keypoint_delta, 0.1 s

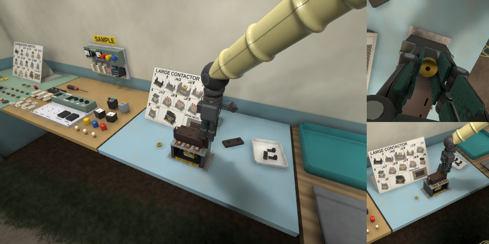R 98 419 479, 1 100 1, -41 1 -91, 21. Base. Camera 580, 0 60 80, 100 0 0

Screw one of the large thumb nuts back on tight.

R500500500498500497503500504 B500500500
